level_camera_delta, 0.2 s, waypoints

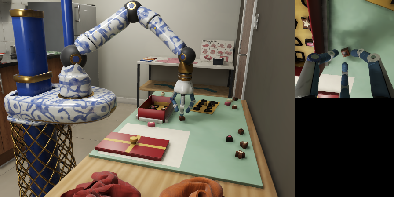R 165 368 1042, -1 100 6, 76 5 -65, 38, tips 0 -27 147, 23 13 146, -23 14 147. Base. Camera 424, 1 29 96, 100 -2 0

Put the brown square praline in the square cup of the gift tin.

R500506500500499500501t500500500i500500500m500501500 B500500500
